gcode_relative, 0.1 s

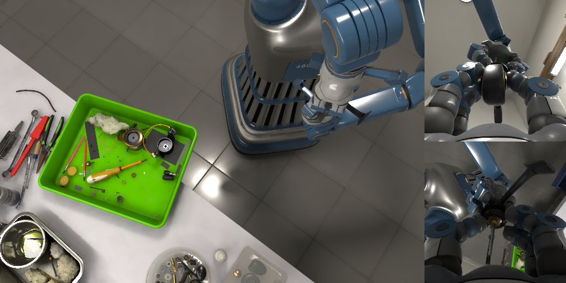R 439 -145 364, -13 24 -96, 85 -47 -23, 21, tips 0 -22 108, 16 21 109, -16 22 110. L 429 -135 313, 5 -20 98, 49 -85 -20, 23, tips 0 23 115, 15 -22 117, -15 -22 117. Camera 687 -402 901, -31 4 -95, 14 99 0

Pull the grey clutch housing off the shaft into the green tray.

T1 G91 G1 X0.0 Y0.0 Z0.0 A0.0 B0.0 C0.0 S6.1
T2 G91 G1 X0.0 Y0.0 Z0.0 A0.0 B0.0 C0.0 S7.3
